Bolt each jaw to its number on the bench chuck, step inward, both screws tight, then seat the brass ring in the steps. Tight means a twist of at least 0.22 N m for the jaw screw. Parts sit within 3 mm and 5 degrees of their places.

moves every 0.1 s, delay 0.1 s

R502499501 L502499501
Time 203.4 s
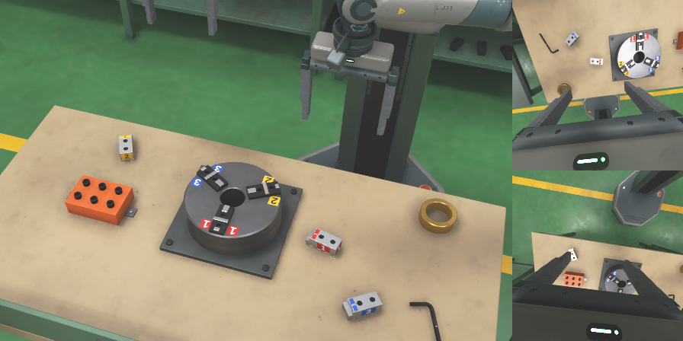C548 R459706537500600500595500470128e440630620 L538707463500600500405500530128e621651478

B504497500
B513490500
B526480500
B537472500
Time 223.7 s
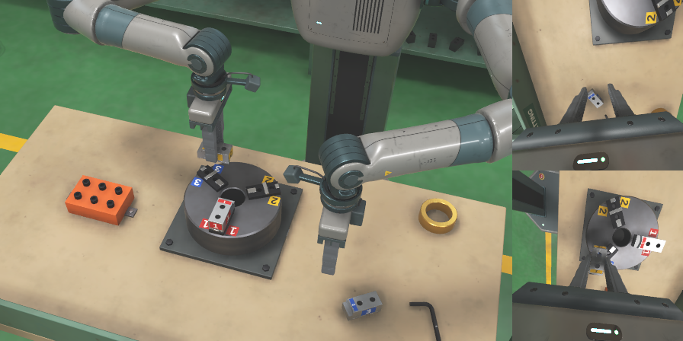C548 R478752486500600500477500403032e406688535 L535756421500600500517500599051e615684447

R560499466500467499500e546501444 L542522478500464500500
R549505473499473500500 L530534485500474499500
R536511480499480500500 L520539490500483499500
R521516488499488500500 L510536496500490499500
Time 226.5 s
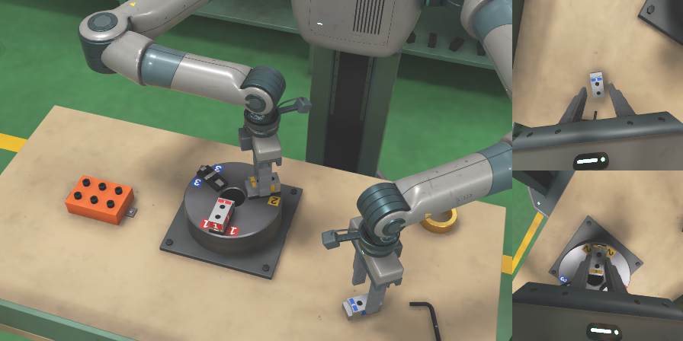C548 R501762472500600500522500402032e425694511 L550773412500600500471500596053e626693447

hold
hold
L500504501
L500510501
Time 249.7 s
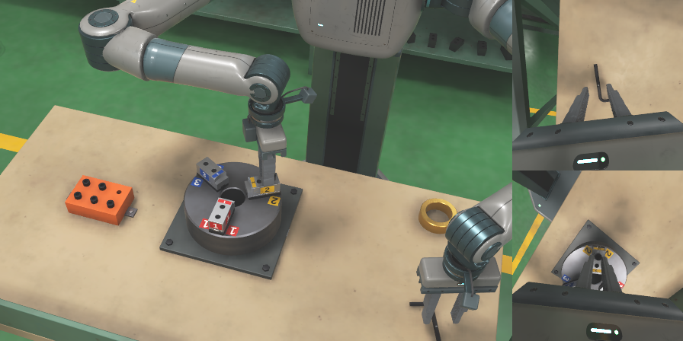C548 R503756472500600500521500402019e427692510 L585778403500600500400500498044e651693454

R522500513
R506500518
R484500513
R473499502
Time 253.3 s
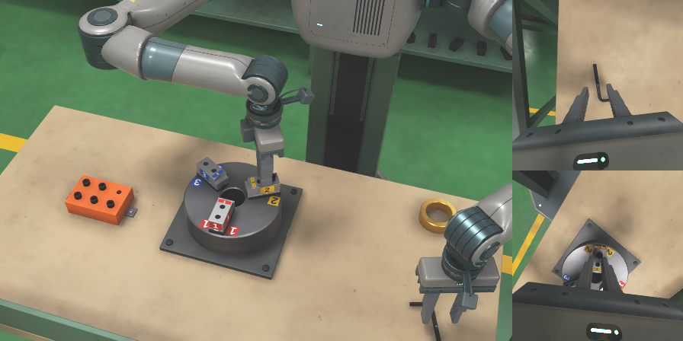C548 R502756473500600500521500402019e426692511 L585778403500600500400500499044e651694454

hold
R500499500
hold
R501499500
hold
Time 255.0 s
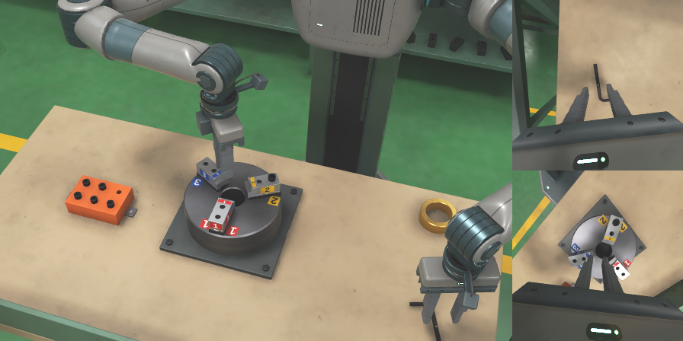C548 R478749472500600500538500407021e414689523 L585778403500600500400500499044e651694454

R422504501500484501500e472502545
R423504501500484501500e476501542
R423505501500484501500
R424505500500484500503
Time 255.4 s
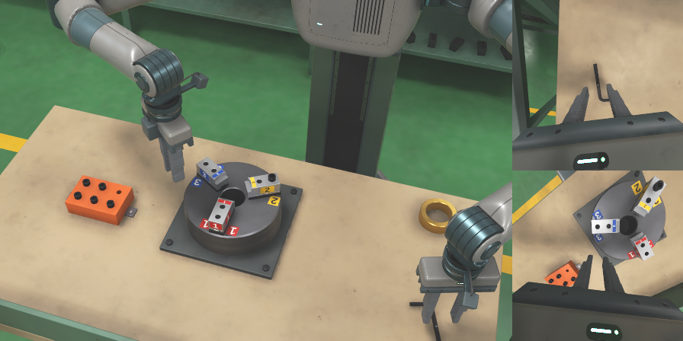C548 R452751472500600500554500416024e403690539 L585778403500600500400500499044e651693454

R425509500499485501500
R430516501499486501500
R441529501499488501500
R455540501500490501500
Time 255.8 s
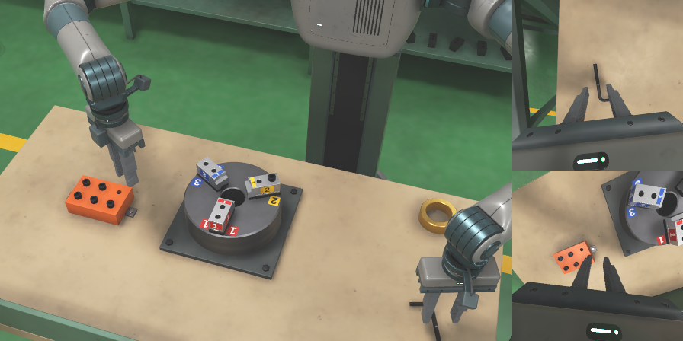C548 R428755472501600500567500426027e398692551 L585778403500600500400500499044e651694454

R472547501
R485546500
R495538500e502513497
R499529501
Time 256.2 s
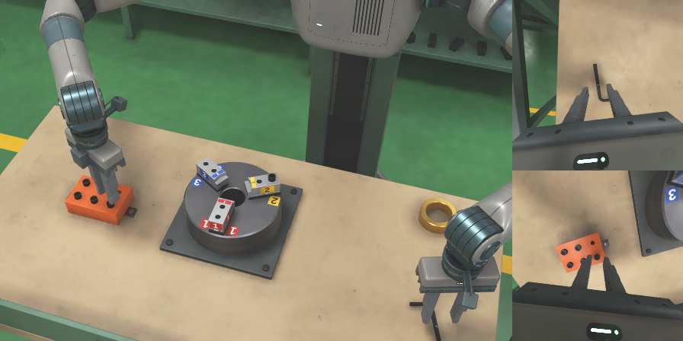C548 R418770472500600501572500431027e397698555 L585778403500600500400500499044e651694454

R501517501
hold
hold
hold
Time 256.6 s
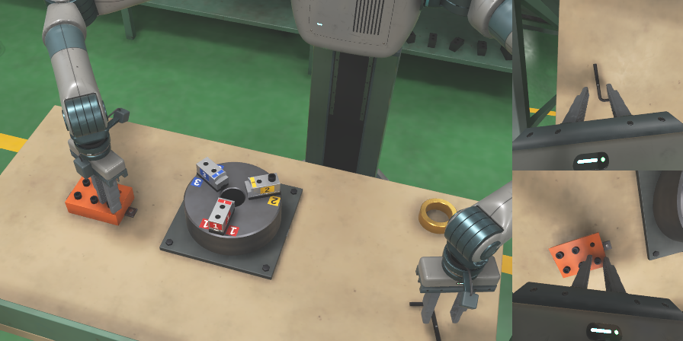C548 R418776472500600500572500431027e397700554 L585778403500600500400500499044e651694454

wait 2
R500498502
R500497502500499500472
hold
R501498501
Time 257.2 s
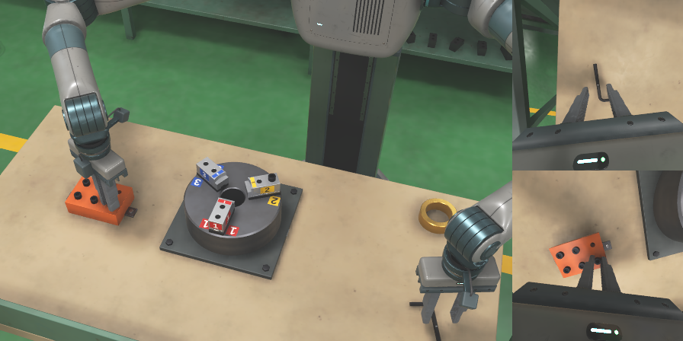C548 R418776472500600500573500431015e397700555 L585778403500600500400500499044e651694454

hold
R501497501
R501490501
R501479501
R502459500
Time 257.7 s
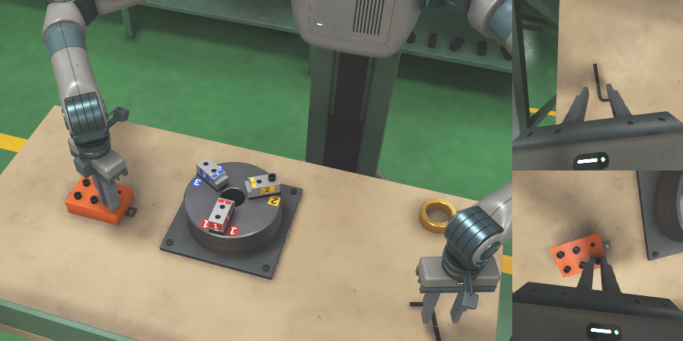C548 R418775472500600500573500432015e397700555 L585778403500600500400500499044e651694454

R504442501
R514431501
R526431501
R545442501
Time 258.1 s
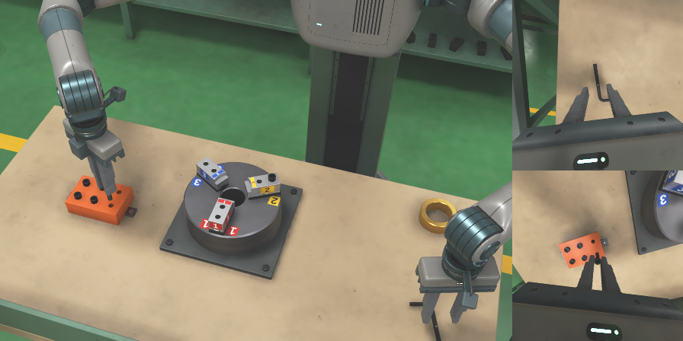C548 R419759472500600500573500432015e397694555 L585778403500600500400500499044e651694454

R560457501e510481475
R572473501e514486468
R578485501e516490465
R581493502e519495461
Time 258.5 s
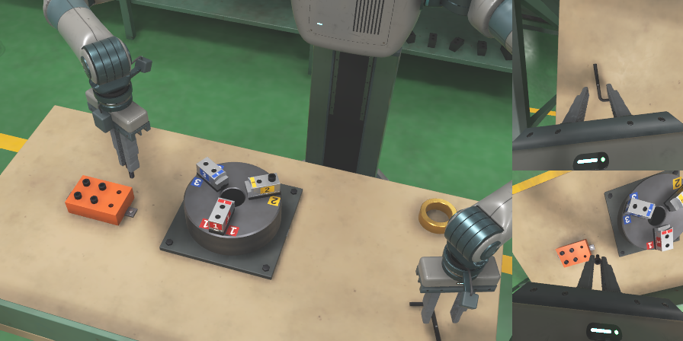C548 R436743472499600500573500432015e399687548 L585778403500600500400500499044e651693454

R582495502e523496457
R582496502e527495454
R582497502
R582497501
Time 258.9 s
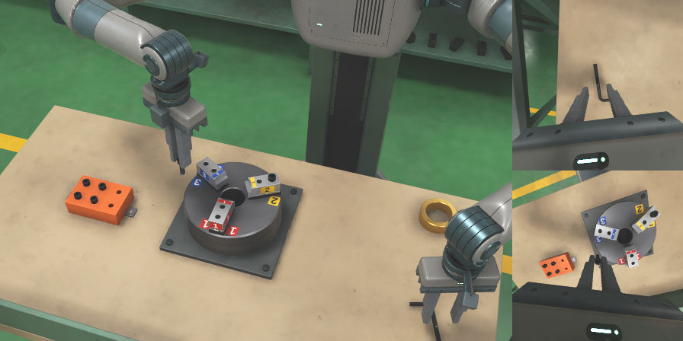C548 R463741472499600500573501432015e407685534 L585778403500600500400500498044e651694454

R580498501
R570499502
R557502502
R537508502
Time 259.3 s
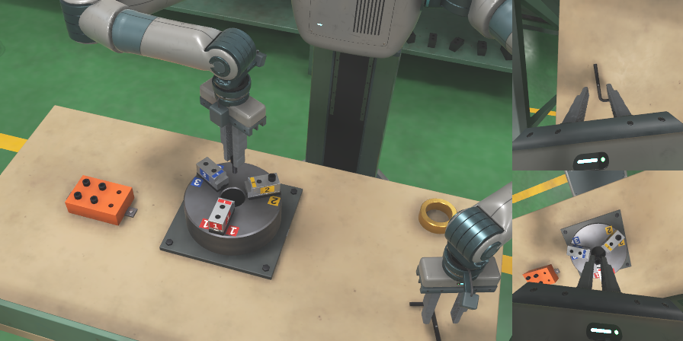C548 R489741472499600500573501432015e419683518 L585778403500600500400500499044e651694454

R520514502
R508513502
hold
hold
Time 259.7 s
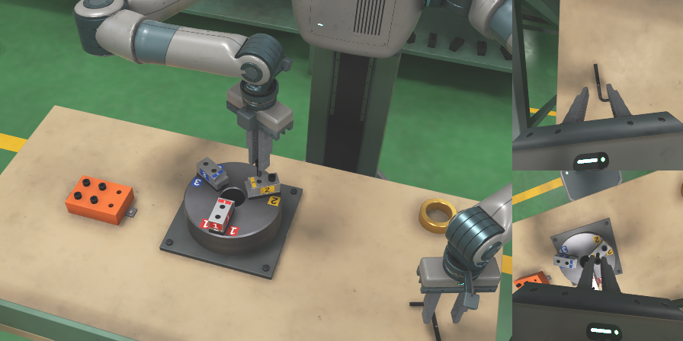C548 R499744472500600501573501432015e425685512 L585778403500600500400500499044e651694454

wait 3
R499499501
hold
R499499502
R499499502
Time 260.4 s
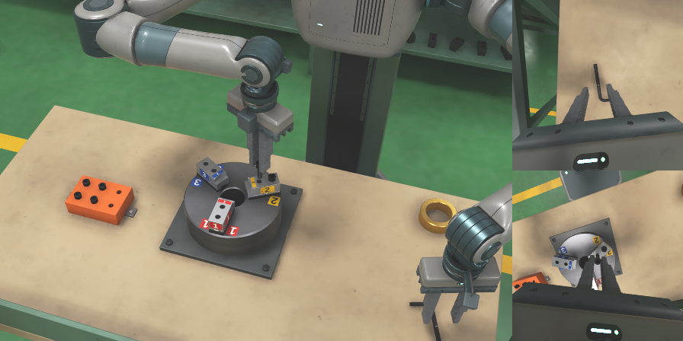C548 R499745472500600500573500432015e425686512 L585778403500600500400500498044e651694454

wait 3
R499505500
R499511500
R499517500e501509499
R500521500e499512500
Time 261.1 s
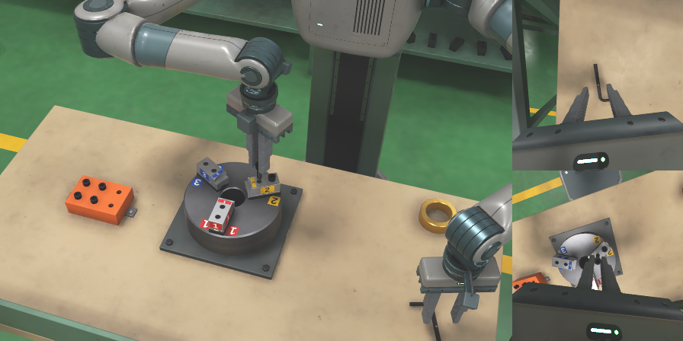C548 R499747472500600500573500432015e425686512 L585778403500600500400500499044e651694454

R500521501e499512500
R500518501499503500500
R500512501499517500500
R500506502500533500500
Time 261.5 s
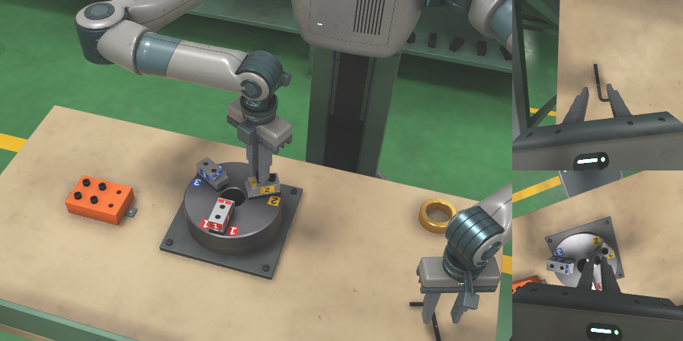C548 R499753472500600500572500431015e424690512 L585778403500600500400500499044e651693454

R500501501500545500500
R499500501500547500500
R499500501500535500500
hold
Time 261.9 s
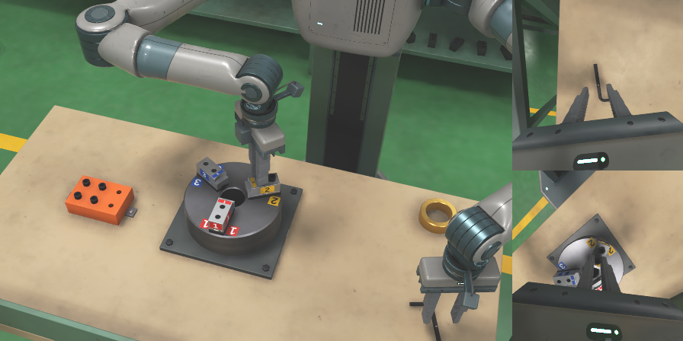C548 R499755472500600500537500407015e424691512 L585778403500600500400500499044e651693454

hold
hold
hold
hold
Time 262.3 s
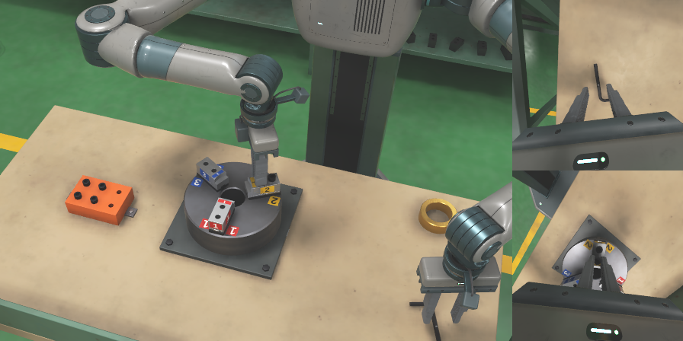C548 R499755472500600500521500402015e424691512 L585778403500600500400500499044e651693454

R499500501500500500510
R499500501500500500503
R497499497
R492498491
R497497490
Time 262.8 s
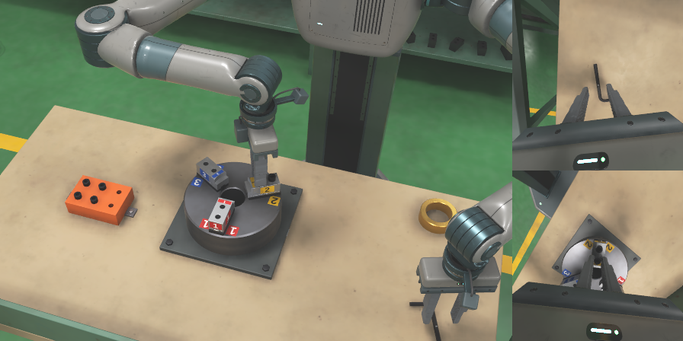C548 R499755471500600500521500402018e424691512 L585778403500600500400500499044e651693454

R512498494e510497490
R520498503
R518498515
R502498517
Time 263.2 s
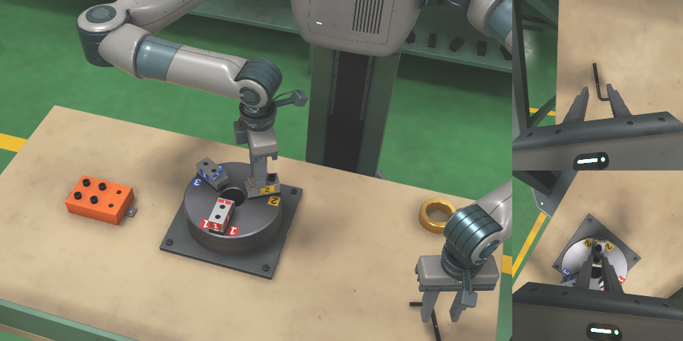C548 R499755471499600502521502402021e426691510 L584778403500600500400500499044e651693454

R482499511
R474499499
R479499488
R498499486
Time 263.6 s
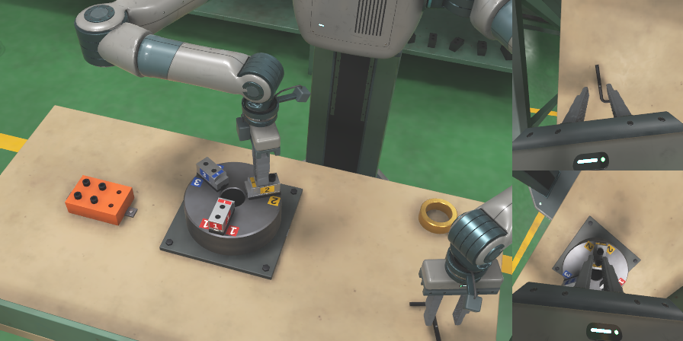C548 R499755472500600500522500402020e423691513 L586778402500600500400500498044e652693454

R520499491
R527500503
R521500515
R502500517
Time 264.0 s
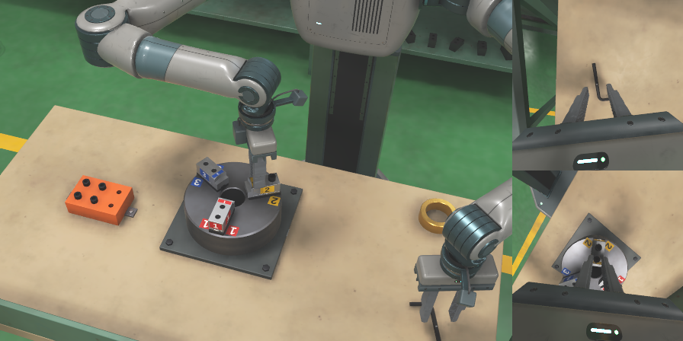C548 R499755471500600501521501402021e426691511 L584777403500600500400500499044e651693454

R480500511
R473500499
R479500488
R498500486
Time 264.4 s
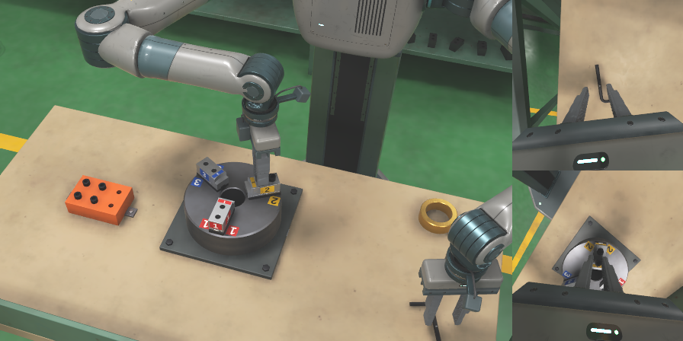C548 R499755472500600499522499402021e423692513 L586778402500600500400500498044e652693454

R520500492e518497482
R527500504
R520500515
R501500517
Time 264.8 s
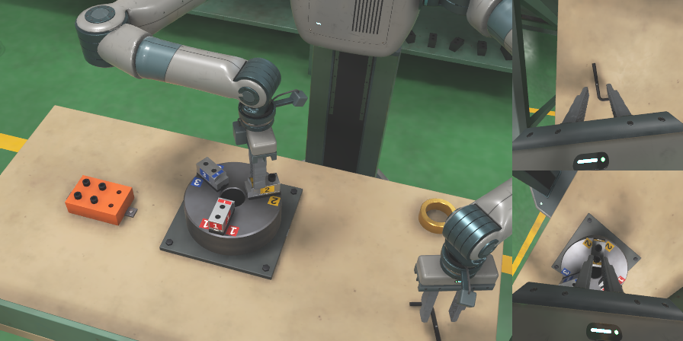C548 R500756471500600501522501402021e426691511 L584777403500600500400500499044e651694454

R480500511
R473500499
R479500488
R498500486
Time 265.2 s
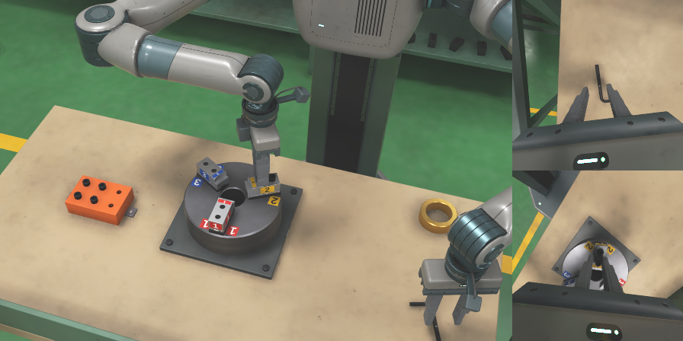C548 R499756472500600499522499402021e423691513 L586778402500600500400500498044e652694454

R519499491
R527500504
R521500515
R502499517
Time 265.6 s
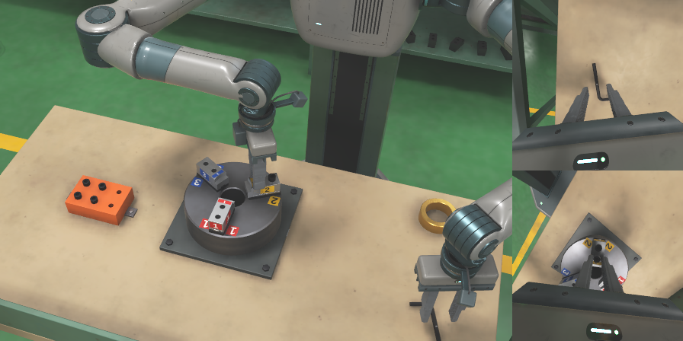C548 R499756471500600501521501402021e426691511 L584777403500600500400500499044e651694454

R480499511
R473499499
R479499488
R498499486
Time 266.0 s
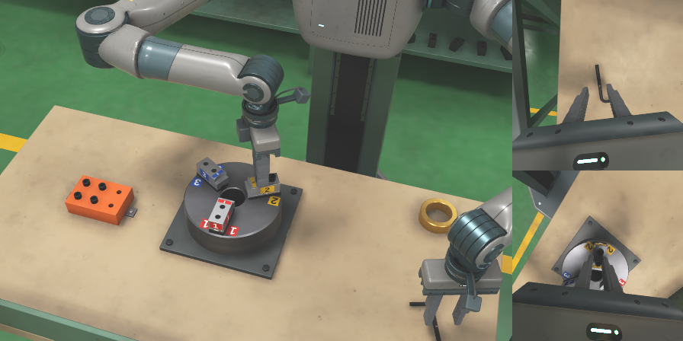C548 R499756472500600499522499402021e423692513 L586778402500600500400500498044e652694454

R519499491
R527500503
R520499515e506497494
R501499517
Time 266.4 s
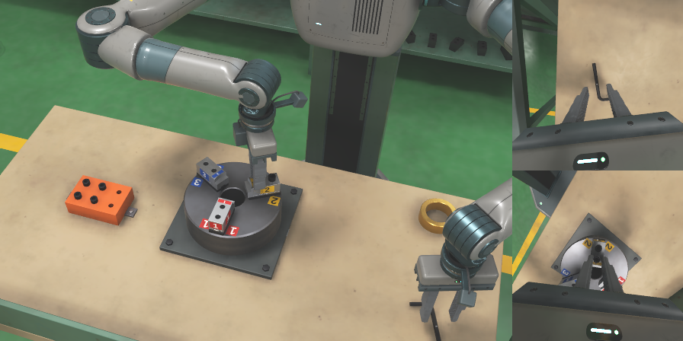C548 R500756471500600501522501402021e426692511 L584777403500600500400500499044e651694454

R480499511
R473499499
R479499488
R497499486
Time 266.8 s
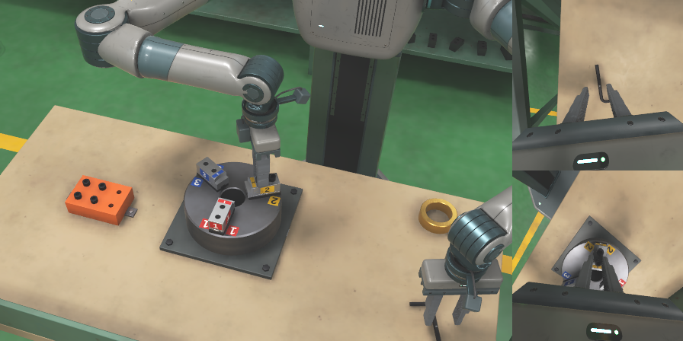C548 R499756472500600499522499402021e423691513 L586778402500600500400500498044e652694454

R519499491
R527499503
R521499515
R503499517
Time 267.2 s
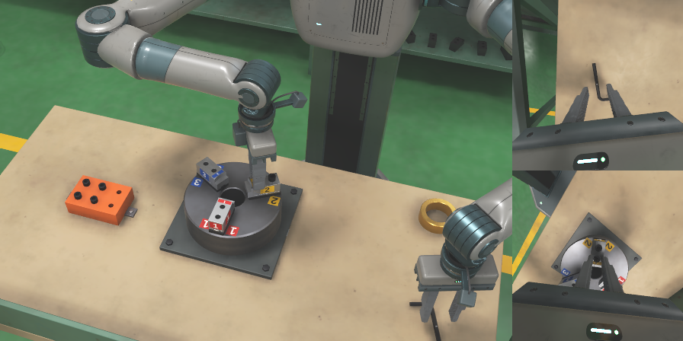C548 R499756471499600501521501402021e426692511 L584777403500600500400500499044e651694454

R482499512
R474499500
R479499488
R495499486
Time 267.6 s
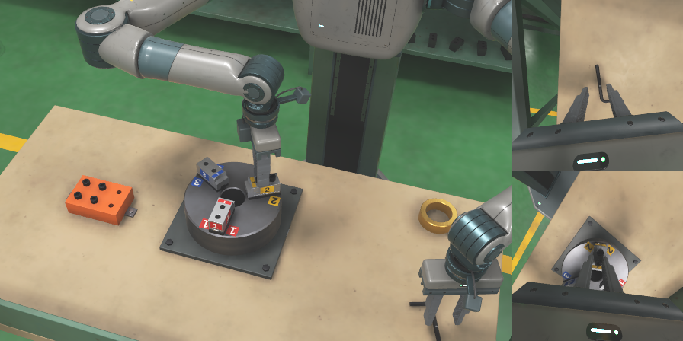C548 R499756472501600499522499402021e423692513 L586778402500600500400500498044e652694454

R518499491
R526499503
R522499515
R504499517e492498507
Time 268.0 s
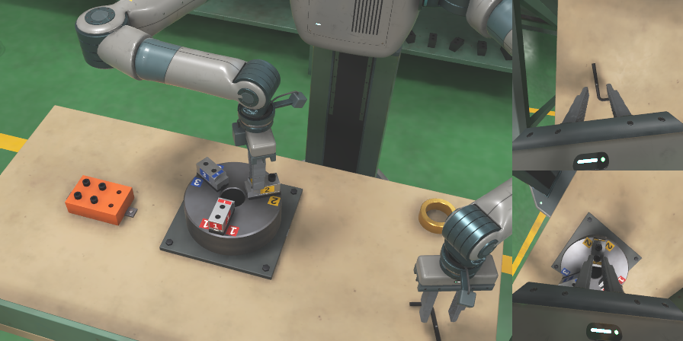C548 R499756471499600501521502402021e426692511 L584777403501600500400501499044e651694454

R481499512
R473499503
R476499496
R485500495
